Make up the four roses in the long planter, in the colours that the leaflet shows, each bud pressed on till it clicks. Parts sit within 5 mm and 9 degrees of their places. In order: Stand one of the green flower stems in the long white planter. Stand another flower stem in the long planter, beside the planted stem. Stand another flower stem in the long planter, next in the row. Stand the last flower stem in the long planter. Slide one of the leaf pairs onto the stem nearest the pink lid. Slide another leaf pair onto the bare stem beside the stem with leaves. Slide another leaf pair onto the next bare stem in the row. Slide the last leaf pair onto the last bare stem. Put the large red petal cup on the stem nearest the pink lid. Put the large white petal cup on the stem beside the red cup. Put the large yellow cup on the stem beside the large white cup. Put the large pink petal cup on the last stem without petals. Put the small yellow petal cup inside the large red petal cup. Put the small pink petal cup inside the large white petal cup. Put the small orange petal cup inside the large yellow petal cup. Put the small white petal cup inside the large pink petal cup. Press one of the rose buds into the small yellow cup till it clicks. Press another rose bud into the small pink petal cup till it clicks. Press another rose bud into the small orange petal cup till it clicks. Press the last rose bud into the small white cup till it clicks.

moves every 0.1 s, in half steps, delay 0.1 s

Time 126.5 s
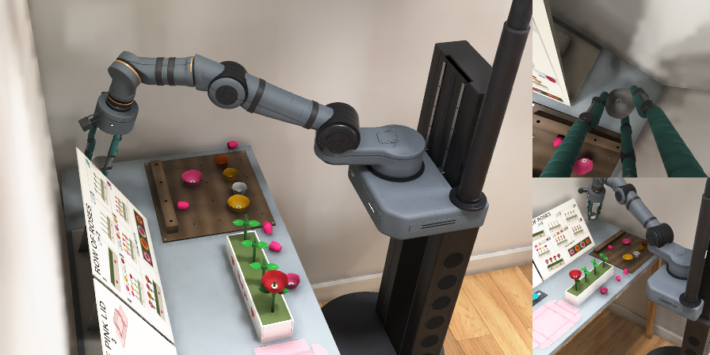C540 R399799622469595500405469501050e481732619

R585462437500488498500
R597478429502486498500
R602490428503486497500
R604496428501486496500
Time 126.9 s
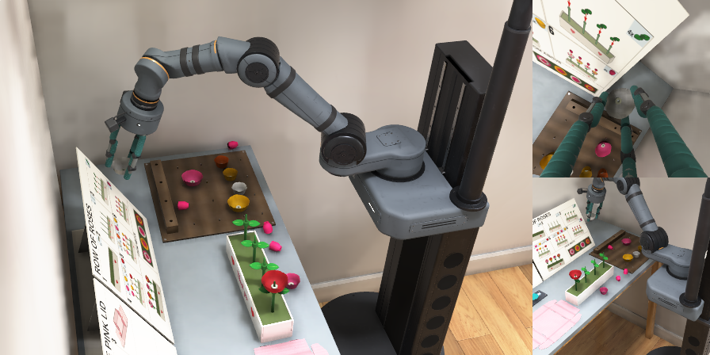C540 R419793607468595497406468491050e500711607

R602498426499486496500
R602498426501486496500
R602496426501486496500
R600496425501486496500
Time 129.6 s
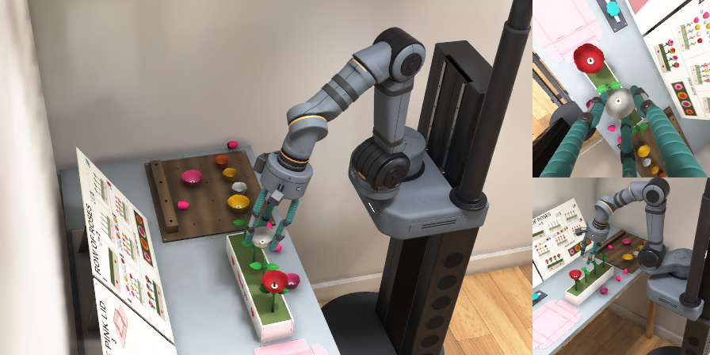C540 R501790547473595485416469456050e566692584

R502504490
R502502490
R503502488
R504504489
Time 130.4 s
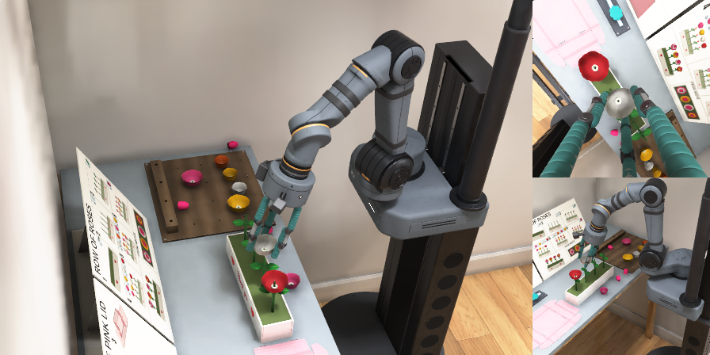C540 R502792542473595486416469456050e565693581

R502506492
R501508496
R502512498
R500512500
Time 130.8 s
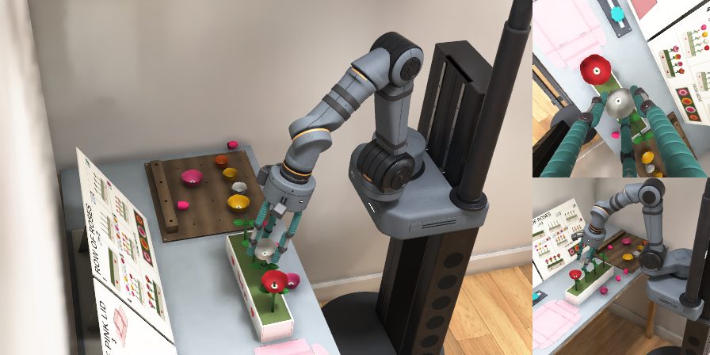C540 R503793541473595486416469456050e564693580

R500510500
R500510500
R500512500
R500512500
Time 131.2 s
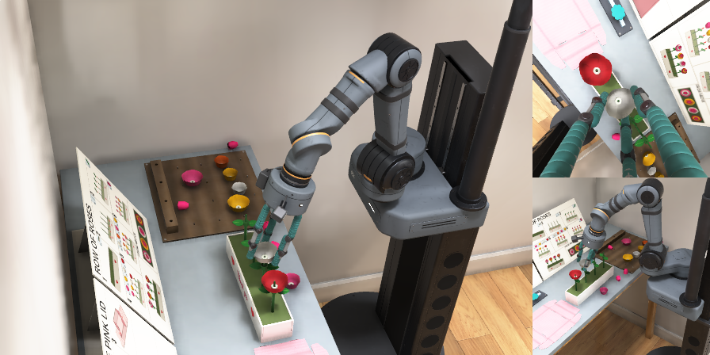C540 R503796541473595485416469456050e563693579

R500512498
R502510498
R500510500
R500510500
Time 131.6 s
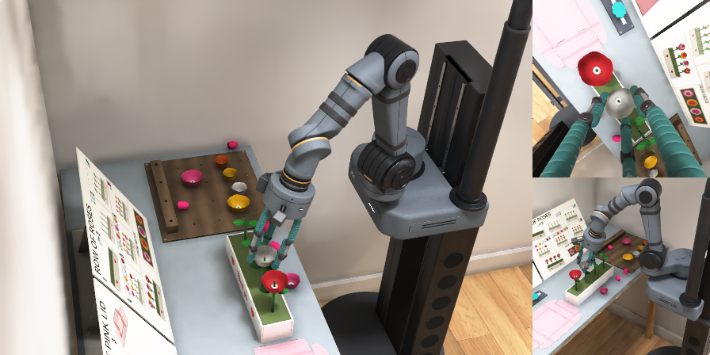C540 R503798541473595486416469456050e562693578

R500510500
hold
hold
hold
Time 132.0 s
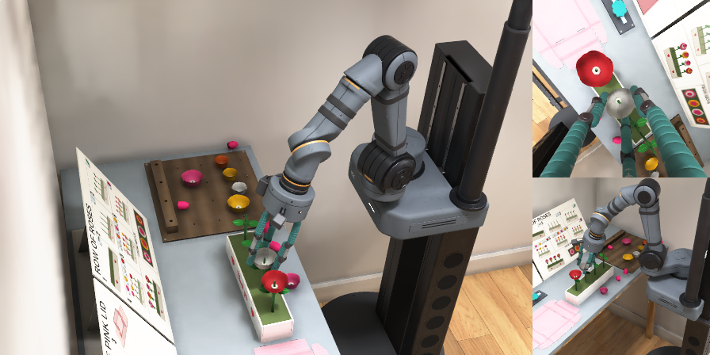C540 R503800541473595485416469456050e561693578

R500502500500500500511
hold
hold
hold
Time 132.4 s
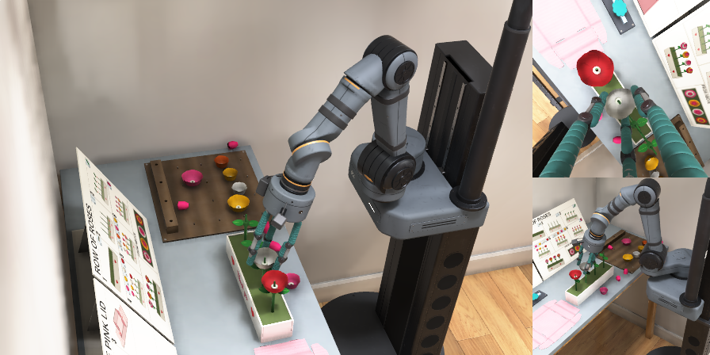C540 R503800541473595485416469456058e561693577

hold
hold
hold
R502478502
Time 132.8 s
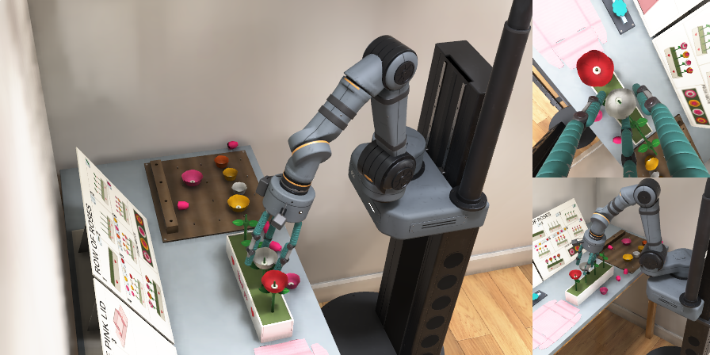C540 R503800541473595485416469456061e561693577

R503454507500498500500
R502440529502494498500
R494442554505490495507
R483470586508482491500
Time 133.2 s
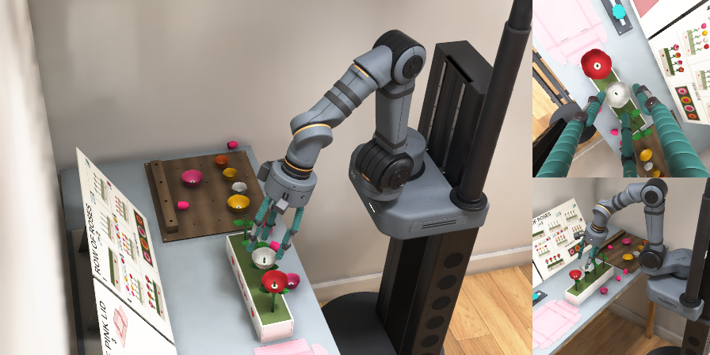C540 R503789547474596486417471452062e567692585

R474504611510476490500
R471520623511472488500
R473522623511472488500
R473520623511474488500
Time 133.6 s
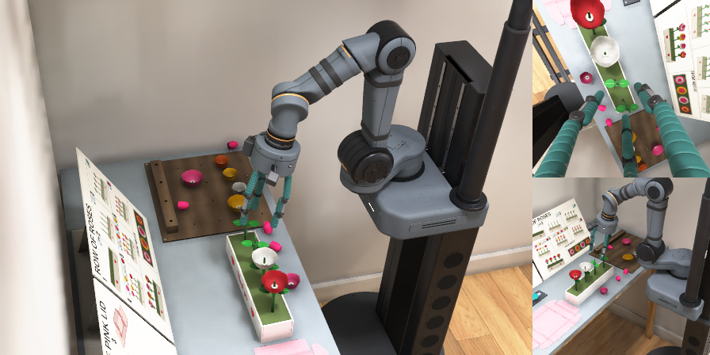C540 R497791572484598488427480435068e560692594

R473520623511474488500
R471520623512472490500
R472522621512472490500
R474528619510474490500
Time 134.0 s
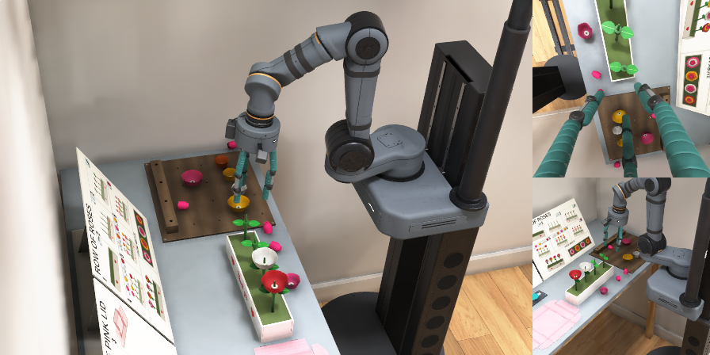C540 R490796601494600494443492418068e547692603

R475538613510476490500
R478554591510480494500
R486570566507484495500
R493578541504490499500
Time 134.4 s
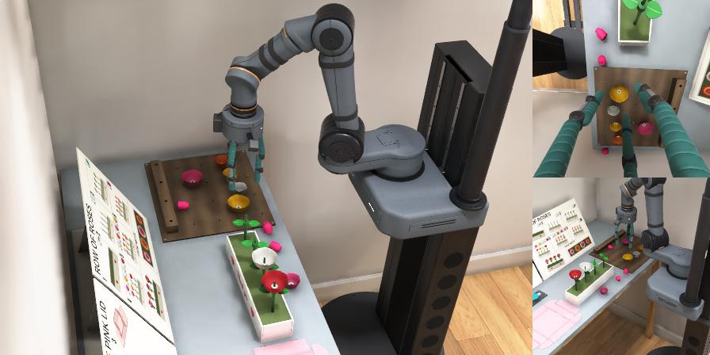C540 R487807618500600499454499411068e530694612

R495578523504494501500
R498566510
R498550502
R498534498
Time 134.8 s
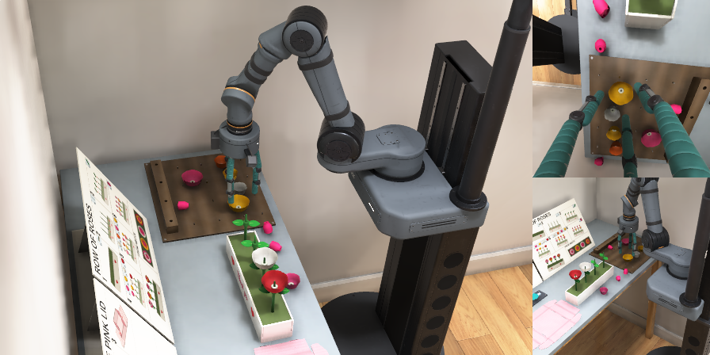C540 R486821622501600500456500410068e518699615

R500522498
hold
hold
hold
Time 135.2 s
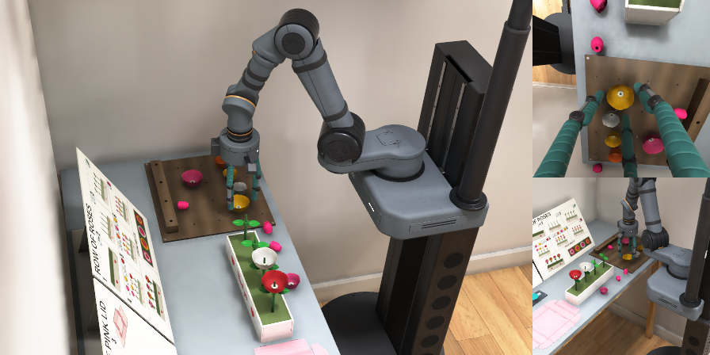C540 R486824622500600500456500410068e516700615

hold
hold
R502514500
R502528502
R500528502
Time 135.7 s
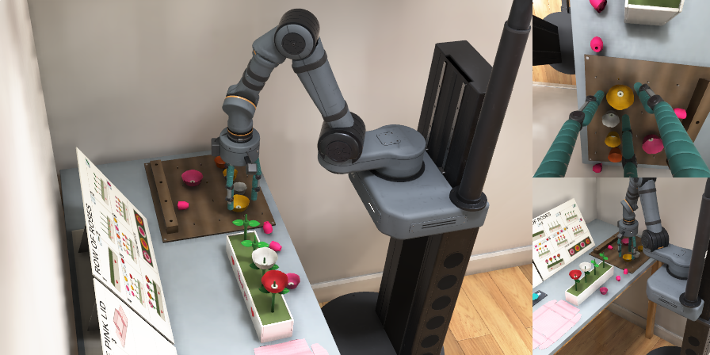C540 R486827622500600501456500410068e513701616

R500518500
R502508498
R502502500500500500500
hold
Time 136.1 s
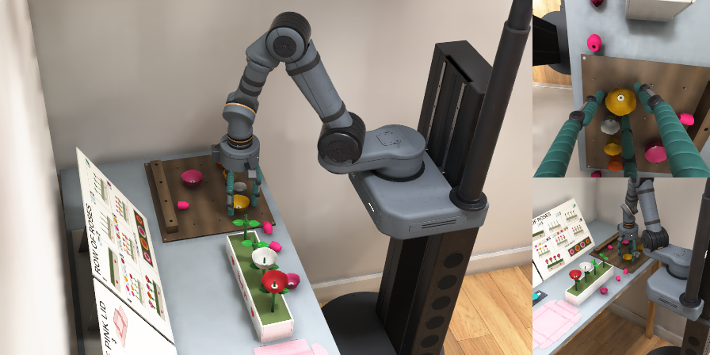C540 R486829622500600500456500410068e511702616

R500500502500500500480
R500500500
hold
hold
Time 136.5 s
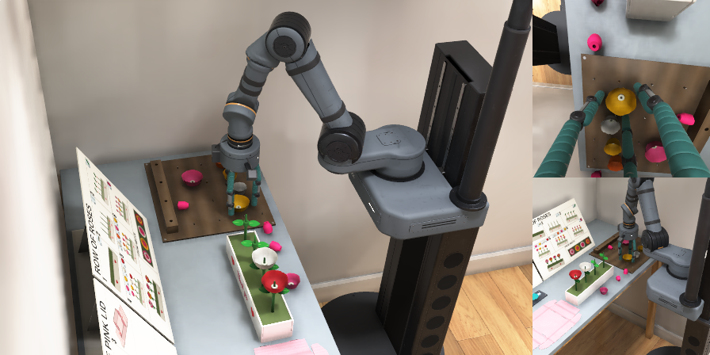C540 R486829622500600500456500410061e511702616

hold
hold
hold
R500500500500500500494
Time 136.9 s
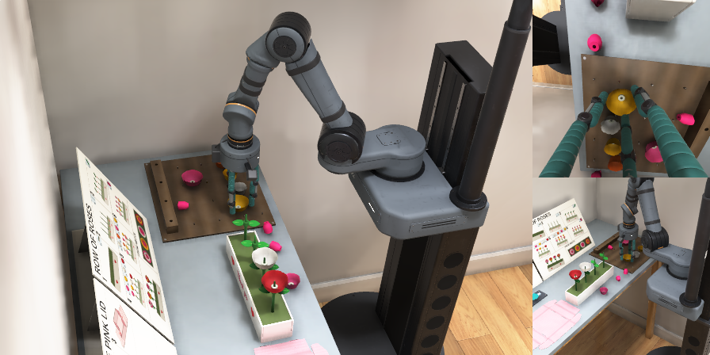C540 R486829622500600500456500410052e511702616

hold
hold
hold
hold
R500480500
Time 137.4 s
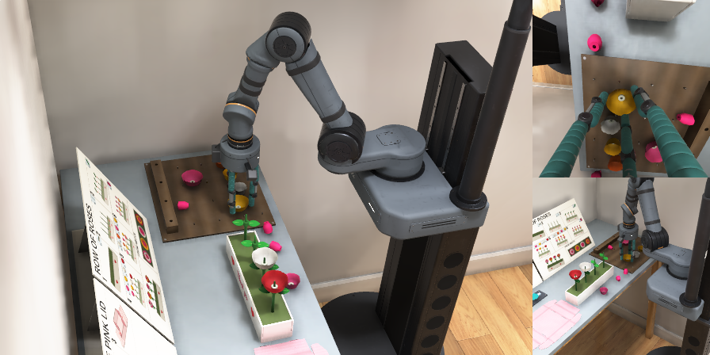C540 R486829622500600500456500410051e511702616

R500454498
R503430484
R506418464
R510418435
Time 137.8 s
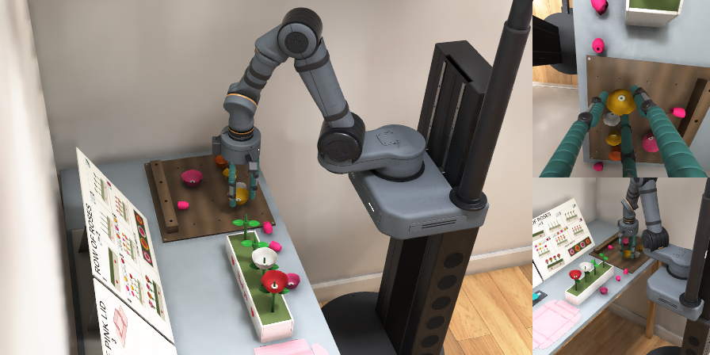C540 R487816618499600500456500410051e524696612

R518426410
R520430398
R520432396
R519432396
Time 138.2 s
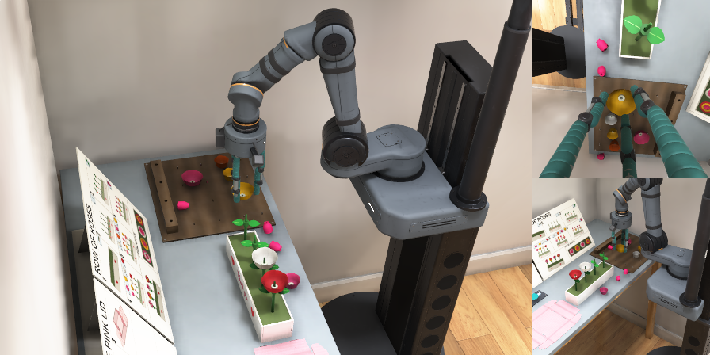C540 R490802601499600501456500410051e540693602

R519432396
R521434394
R520436396
R519452402
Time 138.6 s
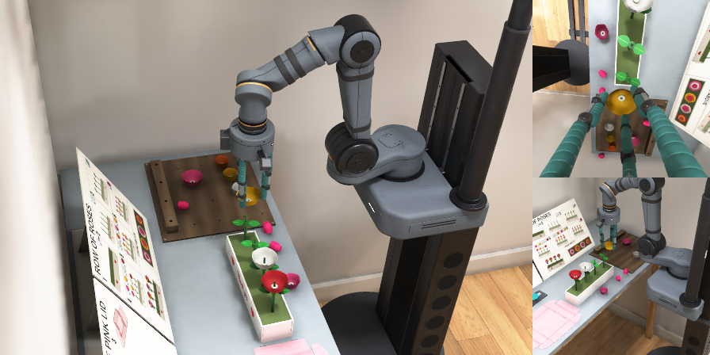C540 R495785576500600500456500410051e547693595

R517474412
R511506441500500500500
R504528472
R502532492
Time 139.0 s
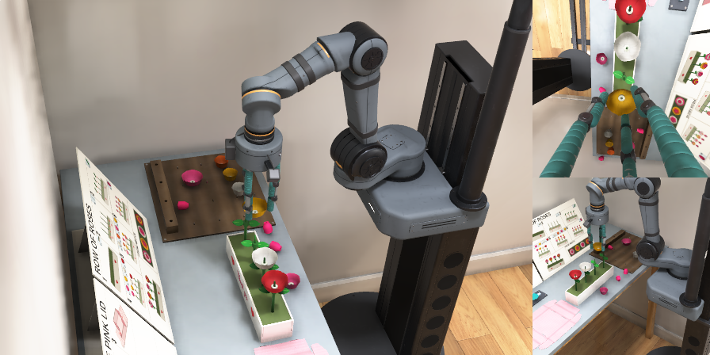C540 R498784563500600501456501410051e547693589

R500522498
R500510498
hold
R500500500
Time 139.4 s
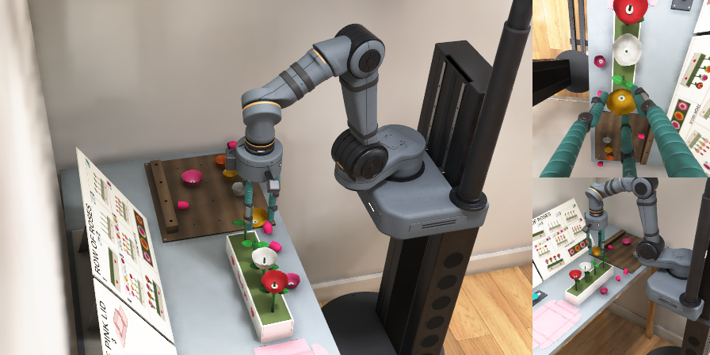C540 R497788563500600500456500410051e546693588

hold
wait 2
R501502496
R502504492
R500506490
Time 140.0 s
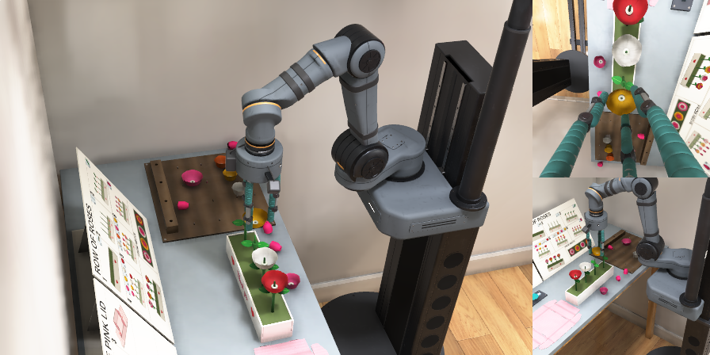C540 R498789562500600501456501410051e546693588

R500506490
R500504490
R500504492
R502506492
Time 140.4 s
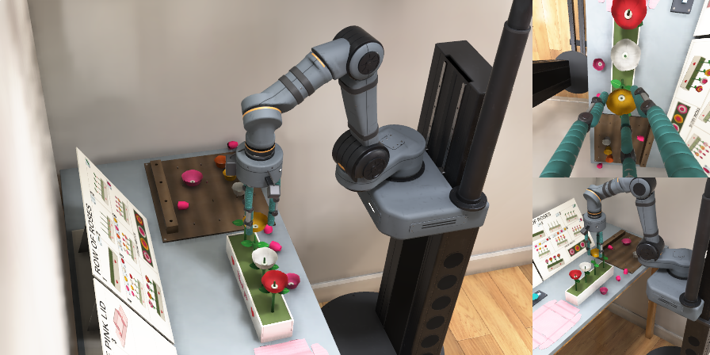C540 R498790560500600501456501410051e545694586

R502506492
R502508492
R499508494
R501510496
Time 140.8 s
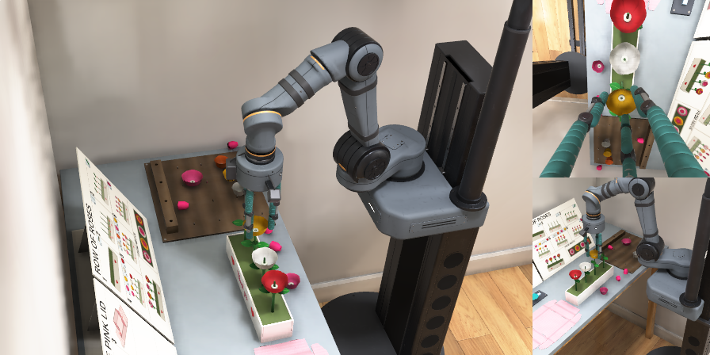C540 R498791559500600501456501410051e544694585

R500510498
R500510500
R500510500
R500510500
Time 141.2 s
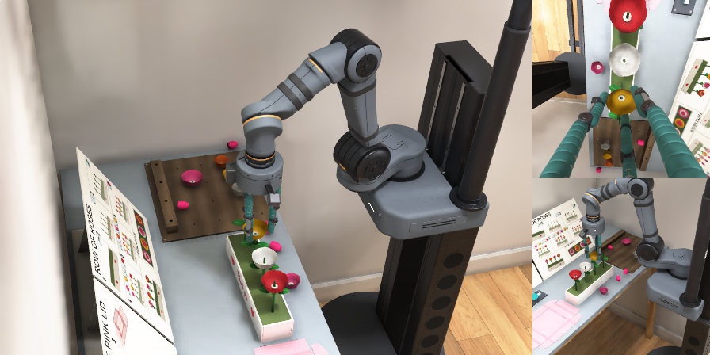C540 R498794558500600501456500410051e544694584

R500510500
R500510500
R500512500
R500512500
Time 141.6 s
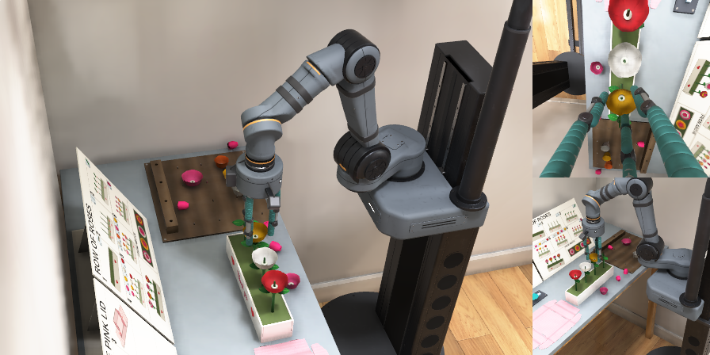C540 R498796558500600501456501410051e543694584

R500510500
R500510500
R500510500
hold
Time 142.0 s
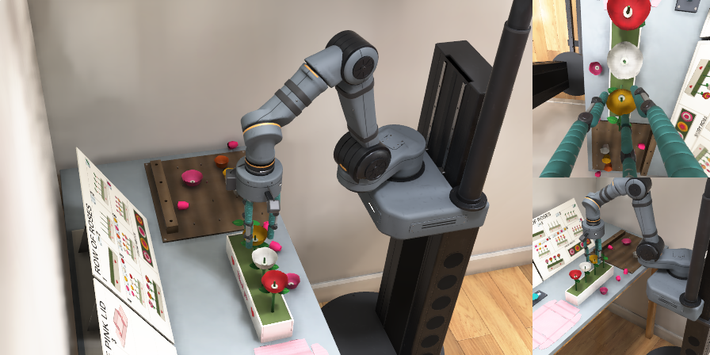C540 R498798558500600501456500410051e542695583

hold
hold
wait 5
R500500500500500500510
hold
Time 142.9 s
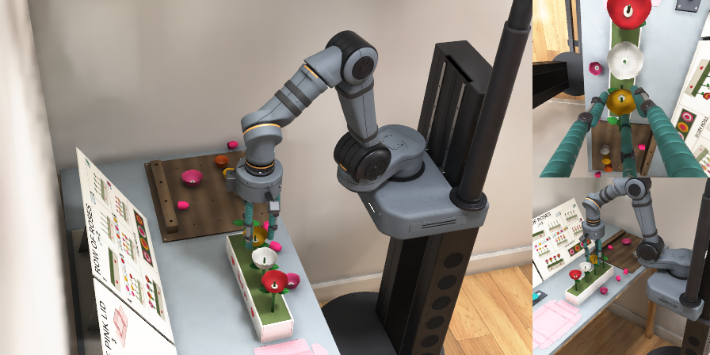C540 R498798558500600500456500410053e542695583

hold
hold
hold
hold
R500478500
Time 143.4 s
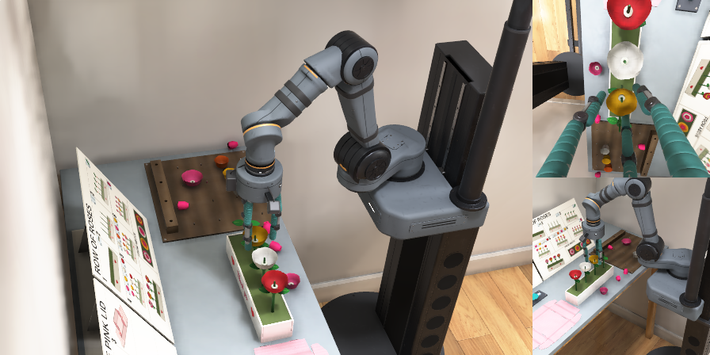C540 R498798558500600501456501410061e542695583

R497456505
R486446528
R474454552500500498507
R458488579
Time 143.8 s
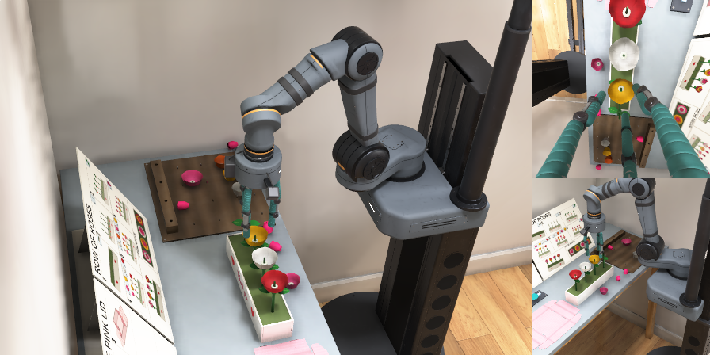C540 R494788566500600500456500410064e544694588

R448524597
R446544607
R448544607
R449542605
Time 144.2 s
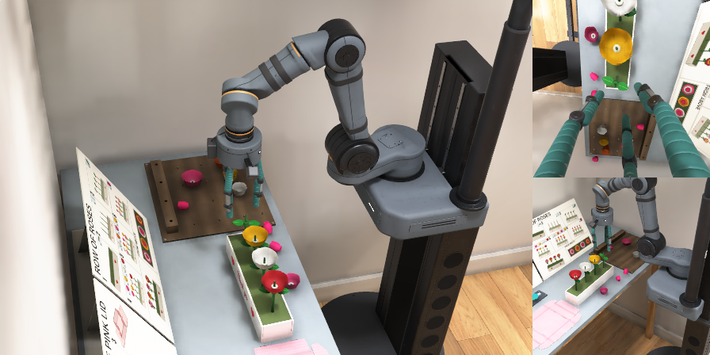C540 R484796586501600500456501410068e534694597

R449544605
R447544605
R445544605
R447542605500500502500
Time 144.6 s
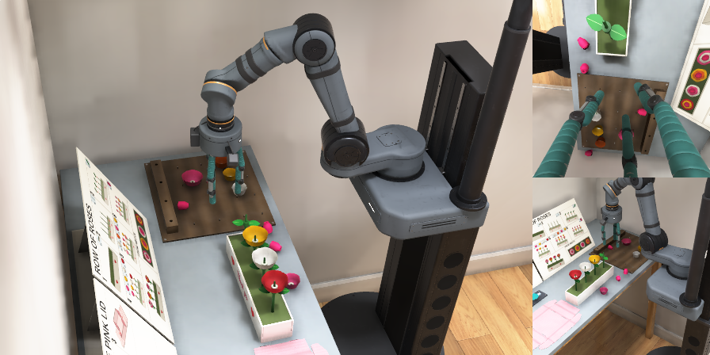C540 R472805608501600500456501410068e520698607

R447542605
R444542607
R447544605
R451540596
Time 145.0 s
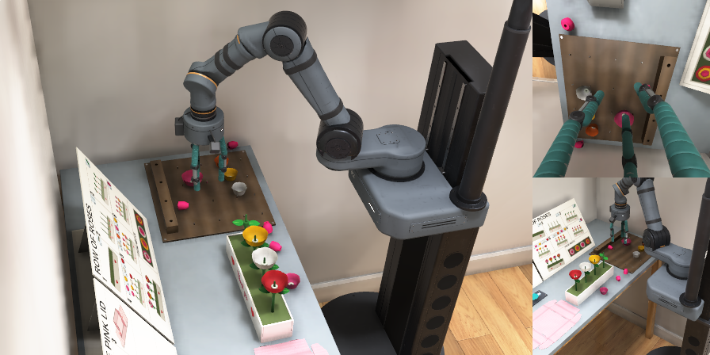C540 R460816634501600500456500410068e506705622

R455536584
R466530562
R477526540
R488520518
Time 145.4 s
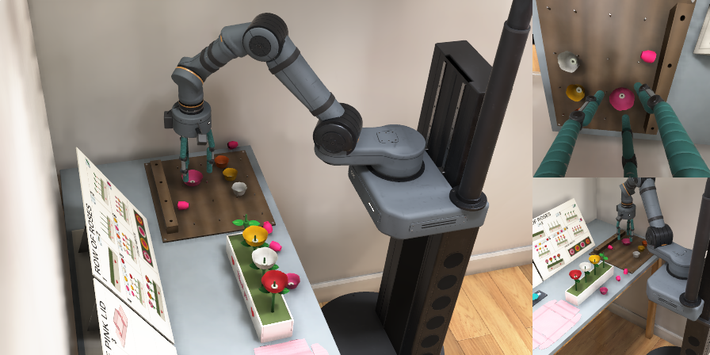C540 R453822646501600500456500410068e498712632

R495516505
hold
R500502500
hold
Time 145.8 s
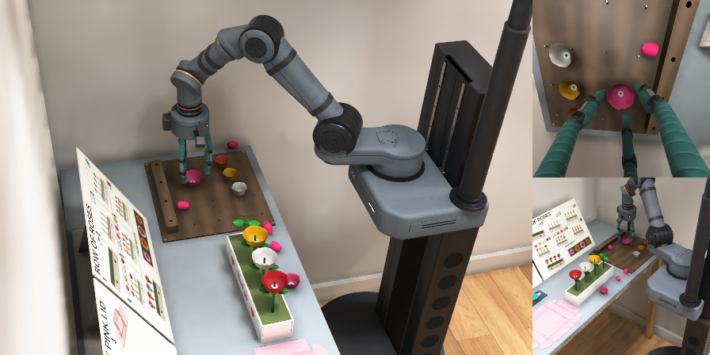C540 R453824646500600500456500410068e497713633

hold
hold
R500514500
R502526500
R502528500
